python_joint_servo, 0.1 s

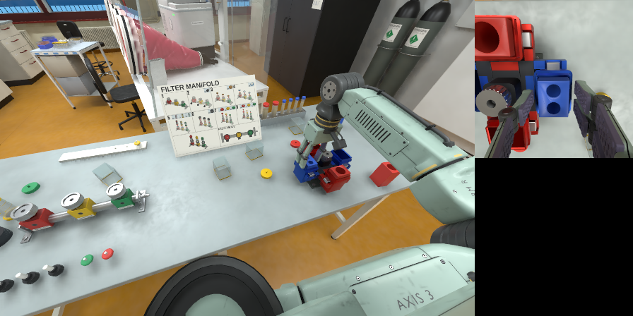R joints 101 102 -80 100 104 -97 1, 547 -381 126, 0 1 -100, 1 100 1, 53. Torso joints 618. Base. Head -17 46. Camera 233 -24 548, 67 -20 -72, -29 -96 0
arm.servo_j([1.771, 1.778, -1.395, 1.744, 1.812, -1.700, 0.017])
arm.gripper.move(0.053)
torso.move(0.618)
base.move(0.000, 0.000, 0.000)
head.move(-0.298, 0.801)

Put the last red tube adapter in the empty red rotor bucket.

arm.servo_j([1.771, 1.781, -1.389, 1.741, 1.816, -1.705, 0.016])
head.move(-0.297, 0.801)
